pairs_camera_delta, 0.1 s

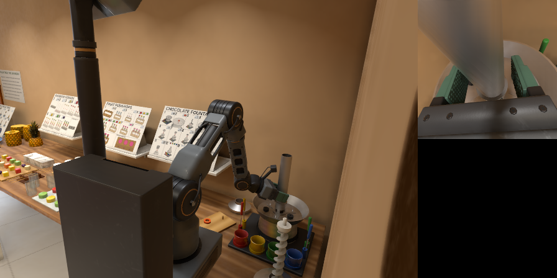R 314 235 1091, 92 35 16, 6 29 -96, 66. Base. Camera 727, 4 -96 -28

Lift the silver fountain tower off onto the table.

position x=+1 y=+1 z=+0 grip=-31 | base forward=+0 left=+0 turn_left=+0.0
